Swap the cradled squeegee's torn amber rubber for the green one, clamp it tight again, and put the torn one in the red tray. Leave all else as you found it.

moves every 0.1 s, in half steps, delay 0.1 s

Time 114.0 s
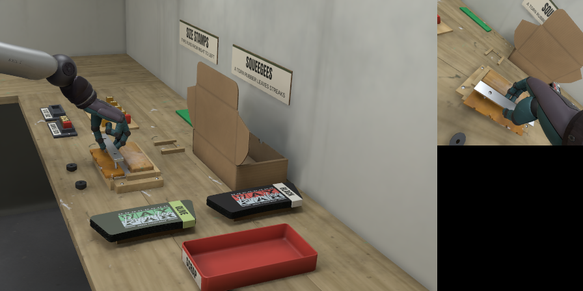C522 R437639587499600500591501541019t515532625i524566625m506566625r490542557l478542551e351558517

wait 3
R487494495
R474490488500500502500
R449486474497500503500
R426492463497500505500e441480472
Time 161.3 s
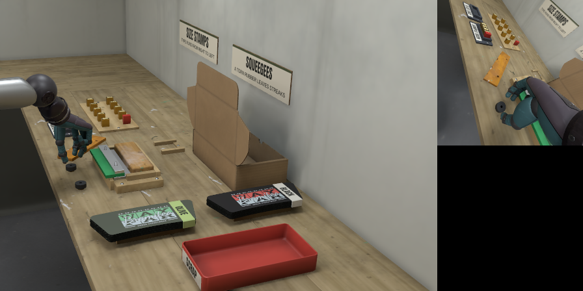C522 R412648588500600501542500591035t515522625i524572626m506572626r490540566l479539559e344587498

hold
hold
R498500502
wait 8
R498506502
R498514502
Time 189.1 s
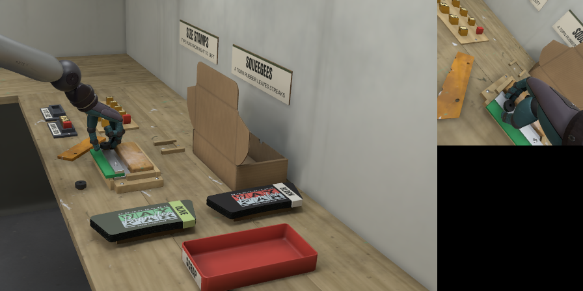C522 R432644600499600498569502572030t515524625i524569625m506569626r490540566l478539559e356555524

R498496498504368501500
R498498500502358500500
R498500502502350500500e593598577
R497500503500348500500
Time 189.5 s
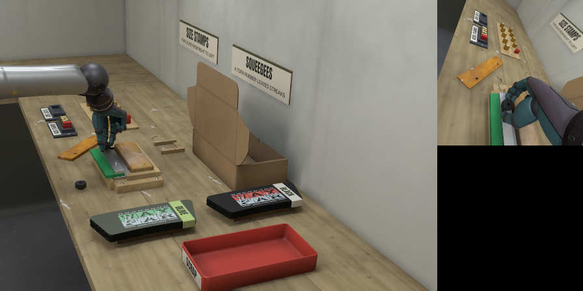C522 R433643599500600499505501600030t515524625i524569625m506569626r490540566l478539559e367584516

R495500503500348502500e593540632
R495498505500362502500
R495498505500404502500
R497498503
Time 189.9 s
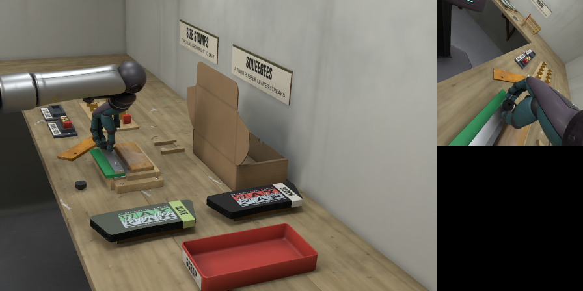C522 R433643599501600500428500570030t515524625i524569625m506569626r490540566l478539559e381592534

hold
hold
hold
hold
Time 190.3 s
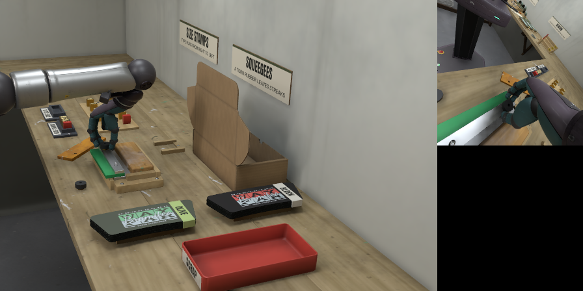C522 R432643599500600500415500553030t515524625i524569625m506569626r490540566l478539559e384592541

hold
R498496500498502500500t500506500i500495500m500494500
R498496500498506500500
R498496500498522500500t500506500i500494500m500494500
R498498502500544500500t500501500i500494500m500499500e484504462
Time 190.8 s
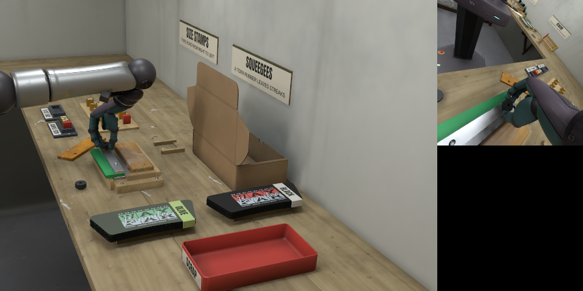C522 R433643599500600500415500553025t515526625i524567626m506566626r490540566l478539559e384592541

R498498500500580500500t500504499i500499500m500498499
R498500500500612498500t501509498i499498499m500496498e443490399
R498498498500632498500t502515496i499496498m500494497r500500497l501500497
R498498500502642498500t502515496i499494498m500493497e412454392
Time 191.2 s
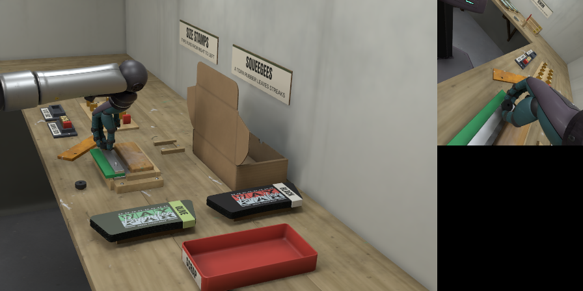C522 R433643599500600498441502581021t514527625i524564626m506564626r490540566l478539559e379591531

R498498500502646498500t503516496i499493498m500492497r500500497
R498498502503644497500t503516495r500500497l501501497
R498498502503636497500e422356492
R496498501503626497500i498493498r500500497l500500498
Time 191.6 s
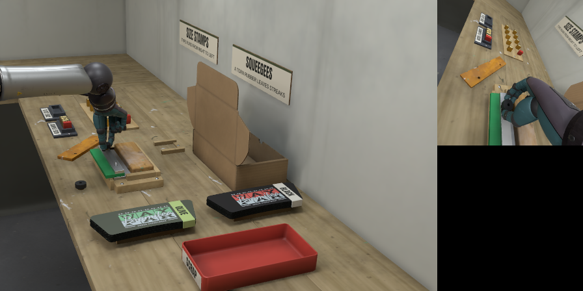C522 R433643599499600497519503598020t515528625i524563625m506563625r490540562l479539556e365580516

R496500501503616497500r500500497l500500498
R496500501503602497500t502514496i499494498l500500498
R498500502502594498500t502516496r500501498l500501498
R498500500502588498500t503517495i499494498e466368704
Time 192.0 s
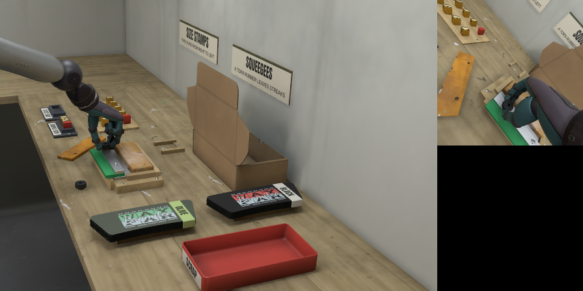C522 R433644599499600498577502564020t514528624i524563625m506563625r491540558l479540553e355550528

R498498500500586498500r499501499l500501499
R498496500500584498500t505517496r499501499l500501499
R498496500500584498500e478462651
R500496500498596498500
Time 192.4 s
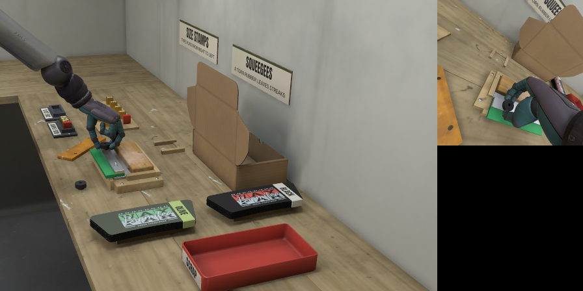C522 R432644599499600499598501520019t514529624i524563625m506564625r490541557l478541551e350531561

R500496500498616498500t504516496m499491497r500502499
R502496500497634497500e527522588
R500498500497642497500
R500498502497646497500
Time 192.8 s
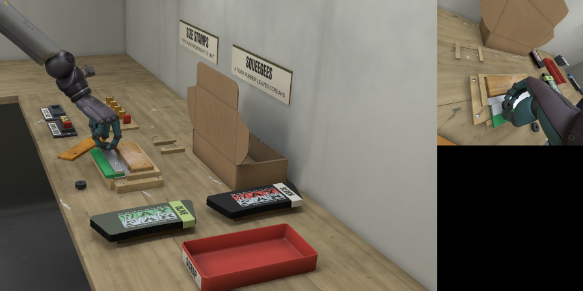C522 R433643599499600501591501460020t515528625i524563625m506563625r490543556l478542551e349530579

R498498502498646500500
R498498502498646500500e575572556
R498498502498646502500
R498498502500646502500
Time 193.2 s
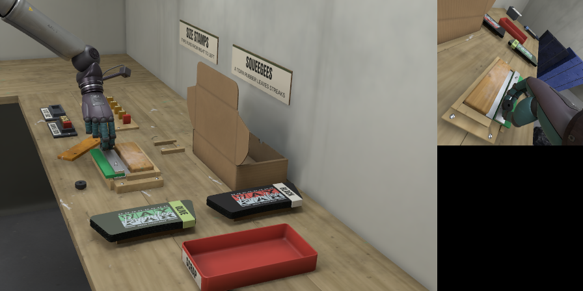C522 R433643599501600500532500405020t514528625i524562625m506563625r490543556l478542551e359539590

R498498502500646502500
R498498502500616502500e560574507
R498498502500572502500
R498498502
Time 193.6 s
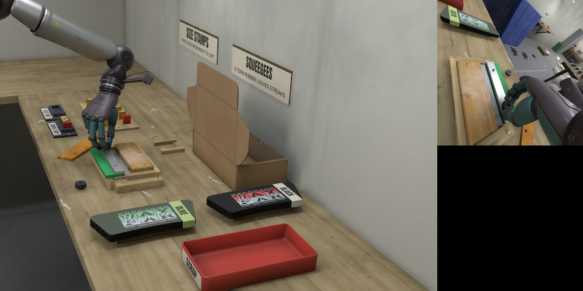C522 R433643599501600499454500411019t514529625i524563625m506564626r490543556l478542551e370552594

hold
hold
Rt503514496m500492497
Rt502508498i499496499m500495498
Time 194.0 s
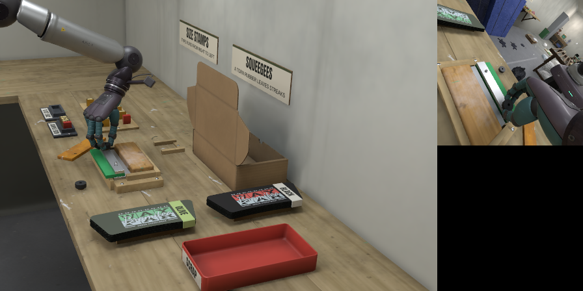C522 R433643599501600499442500419019t515529625i524563625m506564626r490543556l478542551e372554594

R498498500500498500500t500502500i500499500m500499500
R498498500500486500500t500499500i500501500m500501500
R498498500500444500500t500497500i500503500m500503500
R498500500500400502500t500495500i500504500m500505500
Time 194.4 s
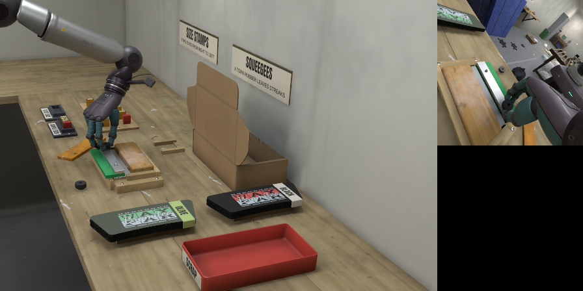C522 R433643599500600499443500418022t515528625i524565626m506565626r490543556l478542551e372554594

R496498499500368502500e438424484
R496498499500354502500i500501500m500502500r500499502l500499501
R498496500500350502500t500500499m500500499r500497503l500499503
R498498500500348500500r500497504l500499503
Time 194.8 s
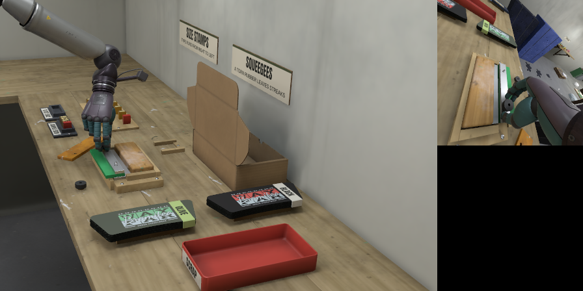C522 R433643599500600499504499400031t515523625i524568626m506570626r490543556l478541551e363543592

R496498499500348500500t500501500i500501500r500499506l501499505e430436437
R494498501500348500500t500501500r500500505
R494498501500352500500m501500500r500499503l500500503
R494500501500360500500r500500502l500500502
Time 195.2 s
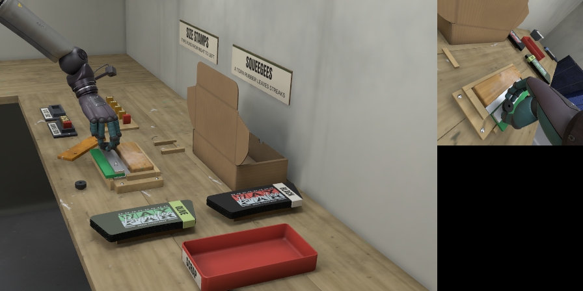C522 R433643599500600499579500439030t515524625i524569625m506569625r490540563l479540557e352532583

R494500499500378500500r500500502l500500502
R497500497502396500500e505512378
R498498498502410500500
R501496496502414498500l501499501
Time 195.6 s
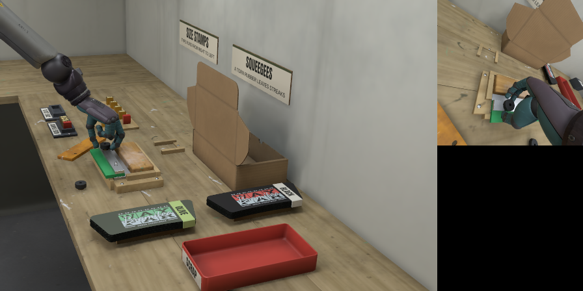C522 R432644600499600498600501501029t515525624i524569625m507569625r490540565l478540559e348530568

R503494497502412498500e534606280
R503492497504408499500
R505488495504404499500
R503486495504396499500
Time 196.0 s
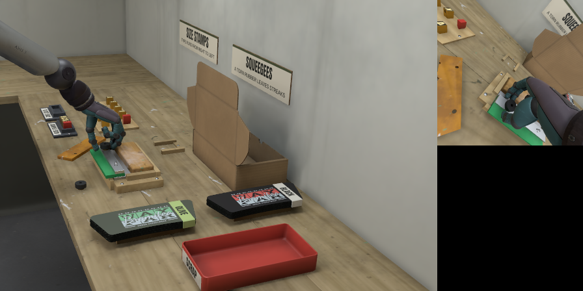C522 R432645600499600497587503550030t515525624i524569625m507569625r490540566l479539560e354544536

R501490494504388499500
R501494496504376501500
R498498498502364500500e575656503
R498500500502354502500
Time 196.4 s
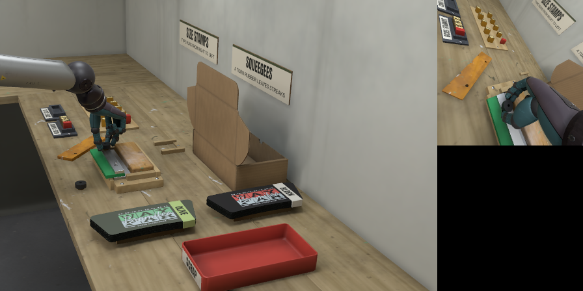C522 R433643599500600498536502593030t515525624i524569625m507569625r490540566l479539560e362574515

R496502501502350502500
R498500502502348502500e596556620
R497498503502348502500
R497498503500378502500
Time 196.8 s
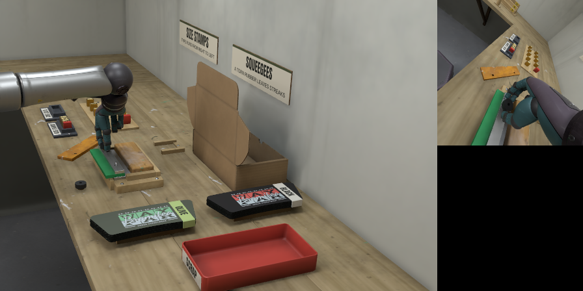C522 R433643599501600499455501589030t515525624i524569625m507569625r490540566l479539560e376591526

R495496503499424504500
R496498501498466502500
R498498500
hold
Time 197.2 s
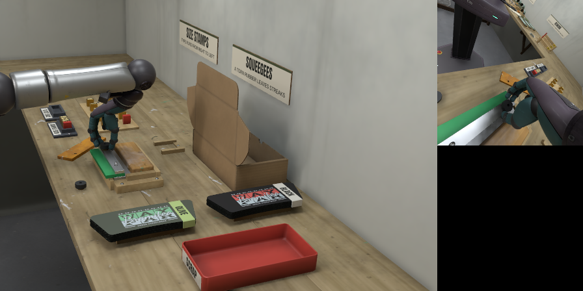C522 R433643599500600500416500555030t515525624i524569625m507569625r490540566l479539560e384593541

hold
hold
Rt500505500i500494500m500495500
R498498498500506500500
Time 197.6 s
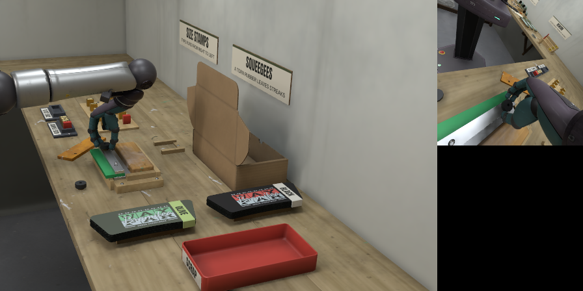C522 R433643599500600500415500552029t515525624i524569626m507569625r490540566l479539560e384592541

R498498498500522500500t500505500i499494500m500495500
R498498498500544500500t500499500m500495500e479504456
R498500500500580498500t500504499m500499499
R498500500500612498500t501510497i499496498m499497498r500500499l500501498e442490396
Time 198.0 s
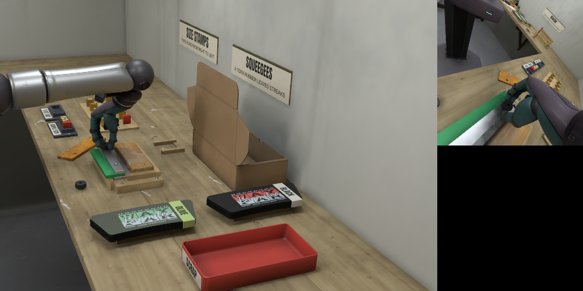C522 R433643599500600499421500561023t514527625i524564626m507564626r490540566l479539560e383592538

R498500498500634498500t502515496i499493498m499495497r500500497l500500497
R498498500502644498500t502515496i499493498m499493498e412454392
R498498500502646498500i499492498m500493498r500500497l501500497
R498498500502644498500r500500497e412392447
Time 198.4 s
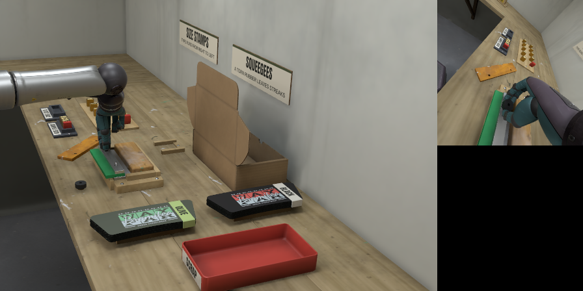C522 R433644599500600498488502599020t515529624i524563626m506564625r490540563l479539557e372588521

R498498500503634497500r500500497l501501498
R498500500503624497500r500500497l500500498
R498500502503612497500t502512497i499494498m499495498l500500498
R498500502502602498500t501510498i499495499r500501497l500500498
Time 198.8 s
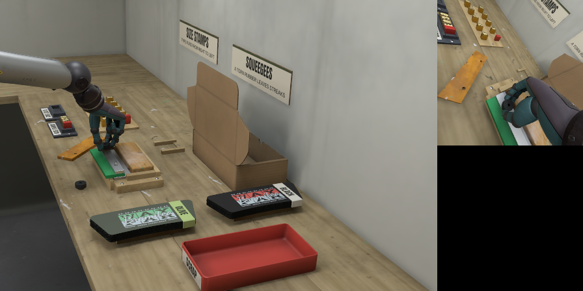C522 R433644599500600498560502580020t515528624i524563625m506564625r490540560l479540554e359567517

R498500500502594498500t502512497m500495498l500501498e463336678
R498500500500588498500t503513496i499495498
R498498498500584498500t503515496i499494498m500494498r499501499l500501499
R498496498500584498500l500501499
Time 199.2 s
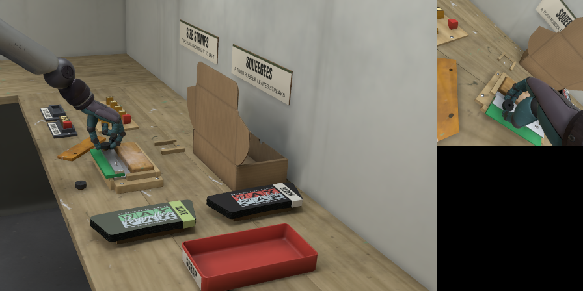C522 R432644599499600499592501538020t514529624i524563625m506564625r490541557l479540552e353539543

R498496498501582496500r500501499e475458654
R500496500501592496500r500502499l500501499
R500496500498610498500
R500496500498630498500
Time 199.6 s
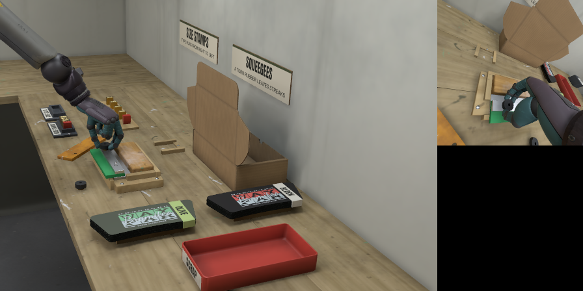C522 R432644599499600500599501490020t514529624i524563625m506564625r490542556l478542551e348529570

R500498498498640498500
R500498500498644498500e558548571
R498498500498646500500
R498498500498646500500
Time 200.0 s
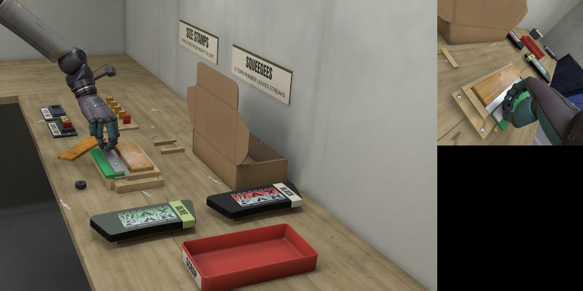C522 R433644599501600500563500422020t514528624i524562625m506564625r490543556l478542551e353533584

R496498499500646500500
R496498499500646502500e578586534
R498500500502646502500
R498500502502626502500
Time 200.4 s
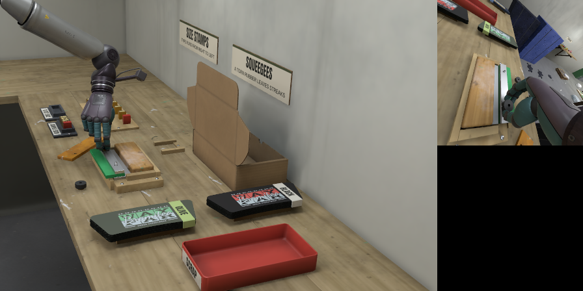C522 R433644599501600499485500401020t513528624i524562625m506564625r490543556l478542551e364544593

R498498502500582502500t505515496
hold
hold
Rt503509497i499495498m500495498
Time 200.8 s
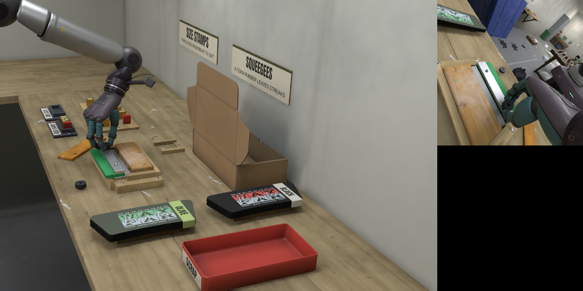C522 R433644599501600499443499418020t515529624i524563625m506564625r490543556l478542551e372554594

hold
Rt502508499i499496499m500496499
R498498498502498500500t500503500i500498500m500498500
R498498498502492500500t500499500i500501500m500501500
R498500498502454500500t500497500i500503500m500503500
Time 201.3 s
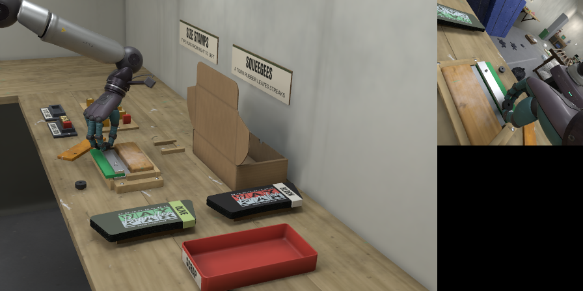C522 R433644599500600499442499418021t515528624i524564626m506565626r490543556l478542551e372555594

R498500498500408500500t500497500i500504500m500504500e458448495
R498498500500372500500m500503500
R496496499500356500500i500503500r500499502l500499501
R498496500500350500500r500497503l501497503e427418461
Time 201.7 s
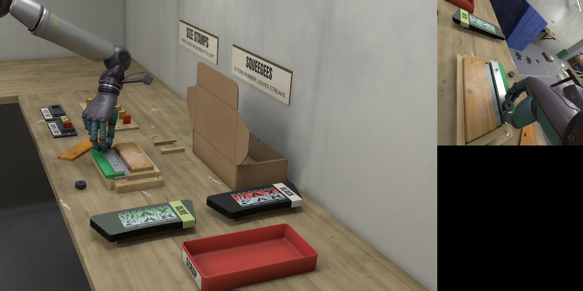C522 R433644599500600500479500402028t515525624i524568626m506568626r490543556l478542551e367548593

R496498499498348500500i499501500r500498506l500499504
R496498499498348500500r500499504l500499503
R496500501500348500500l500500502
R494500501500350500500r500500502l501500502e447460424
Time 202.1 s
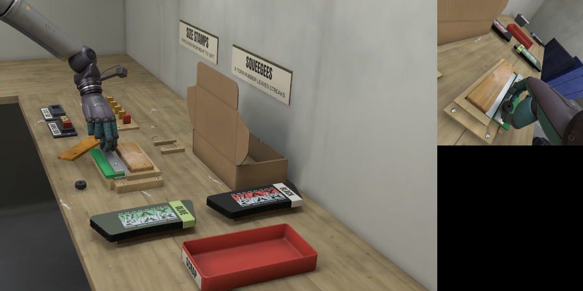C522 R433644599500600499561499421030t515524625i524569626m506569626r490540561l478540554e355535586

R494500501500354500500
R494498499500372500500r500500502l500500502
R496498499500392500500r500500502
R498498498502408498500r500500502l500500502
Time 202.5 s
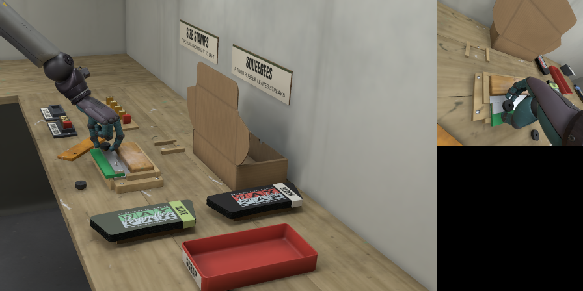C522 R432644599499600499600501491030t515524625i523569626m506569626r490540563l478540557e348530573

R500498498502416498500r500500502
R503496497502416498500e532596286
R503492497502412498500l501500501
R503488495504408499500
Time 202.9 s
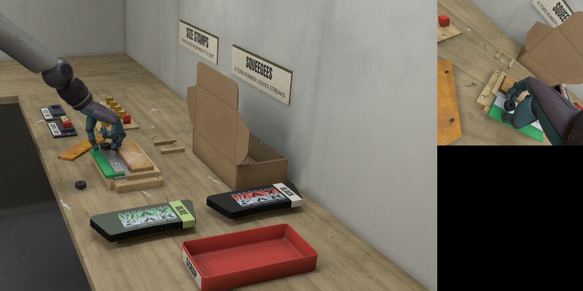C522 R432645600499600498591502542030t515524625i523569626m506569626r490540566l478540558e352537548

R503488495504400499500l500499501
R501490494504392501500
R501494496502380500500
R498496498502368500500e572662492
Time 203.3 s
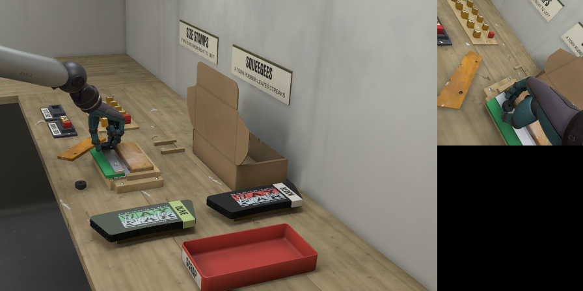C522 R433644599500600498555502583030t515524625i523569626m506569626r490540566l478539560e359565518

R498498500502356500500
R496500499502350502500
R496500501502348502500e595562612
R495500503502348502500
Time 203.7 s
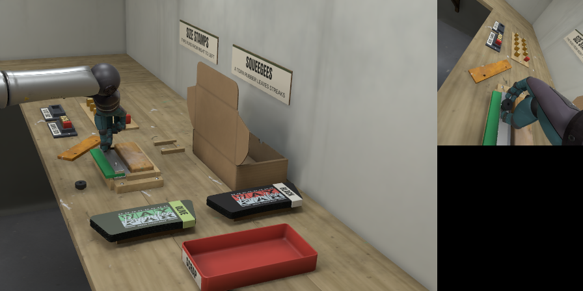C522 R433644599501600498481502598030t515524625i523569626m506569626r490540566l478539560e371588520

R497500503500366502500
R497498503500410502500
R498496502498454502500
hold
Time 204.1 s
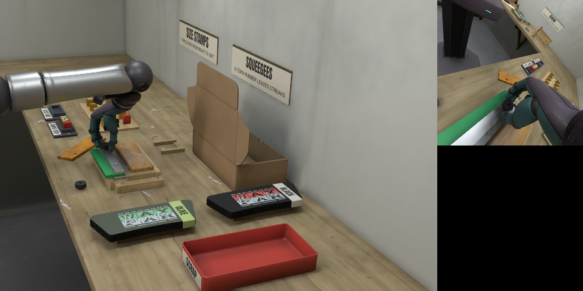C522 R433644599500600501419500558030t515524625i523569626m506569626r490540566l478539560e383593539

hold
hold
hold
hold
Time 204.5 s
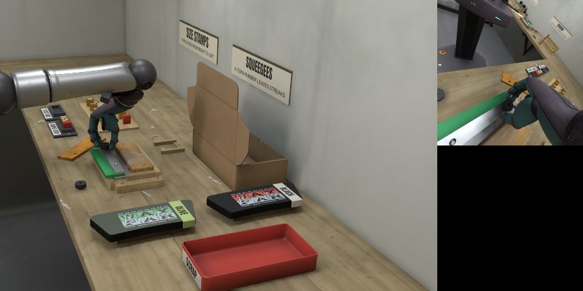C522 R433644599500600500414500552030t515524625i523569626m506569626r490540566l478539560e384592541

R498498502500502500500t500506500i500494500m500494500
hold
Rt500505500i500494500m500494500
R498500502500502500500t500500499i500496500m500499500
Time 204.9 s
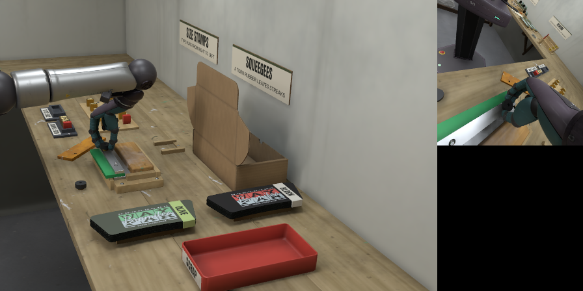C522 R433644599500600500415500552023t515527625i524565626m506565626r490540566l478539560e384592541

R498500502500512500500t500506498i500497499m500497498l501500499
R498500500500530500500t500511497i499496498m500496498r500500497l501500497e490506473
R498500500500570498500
R498498500500608498500t501511498r500500497l501500497e444494397
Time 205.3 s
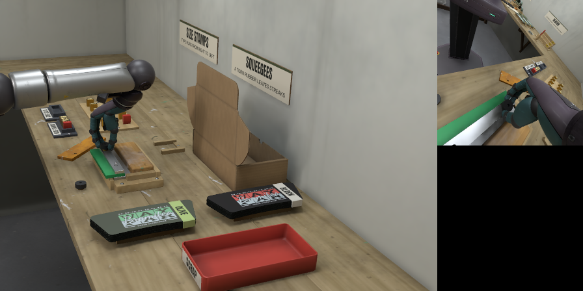C522 R433644599500600499421500561021t515528624i524563625m507564625r490540564l479539558e383592540

R498498500500636498500t501510498r500500497l501501497
R498498500502648498500m499496498e410460383
R498498500502652498500r500500497l500500498
R498498500504650499500r500500497l500500498
